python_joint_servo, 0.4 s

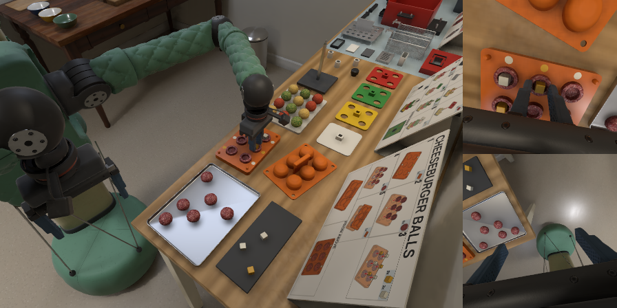R joints 116 22 -86 102 -64 98 -97, 637 77 1139, 0 0 -100, 0 -100 0, 110. L joints -26 90 35 121 94 -97 43, 556 564 898, 0 0 -100, 21 -98 0, 27. Torso joints 489. Base. Camera 1010 108 1579, -52 41 -75, 65 76 -4
right.servo_j([2.027, 0.385, -1.503, 1.780, -1.109, 1.705, -1.700])
right.gripper.move(0.110)
left.servo_j([-0.452, 1.569, 0.607, 2.113, 1.637, -1.701, 0.752])
left.gripper.move(0.027)
torso.move(0.489)
base.move(0.000, 0.000, 0.000)

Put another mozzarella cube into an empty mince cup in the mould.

right.servo_j([2.026, 0.387, -1.503, 1.781, -1.109, 1.705, -1.701])
left.servo_j([-0.458, 1.670, 0.598, 2.086, 1.706, -1.644, 0.744])
